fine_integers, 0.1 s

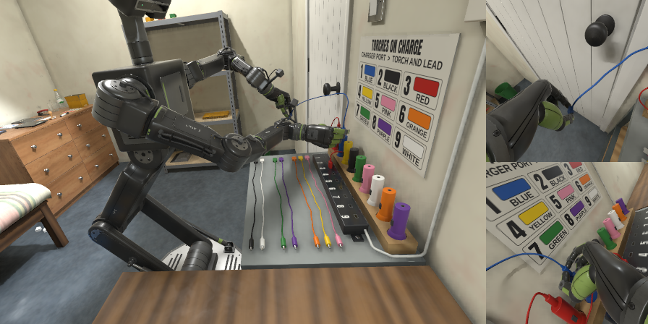R 661 75 921, 92 34 -19, 36 -93 10, 0, tips 19 36 106, 20 56 107, 7 45 63, -10 43 56, -22 42 51. L 474 305 932, 32 -19 -93, -52 -85 0, 4, tips 12 -33 124, 15 -60 126, 7 -45 64, -10 -43 57, -21 -42 52. Base. Camera 440 -769 1241, -17 88 -44, 99 13 -11
66114,7480,92063,-22485,-5200,-18960,0,1937,3570,10615,2014,5642,10744,656,4491,6266,-1011,4312,5619,-2152,4161,5100,47354,30517,93207,28753,-8083,5651,410,1231,-3337,12439,1546,-6025,12641,691,-4470,6405,-996,-4288,5703,-2124,-4156,5193,0,0,0

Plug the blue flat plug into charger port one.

66163,7472,91484,-23001,-6098,-19069,34,2026,5344,9521,2309,3960,9544,655,4412,6321,-1024,4334,5588,-2108,4163,5099,47372,30524,93209,28755,-8082,5655,0,1407,-4427,12147,1735,-4944,12334,686,-4471,6439,-1004,-4302,5664,-2082,-4161,5199,-1,3,1
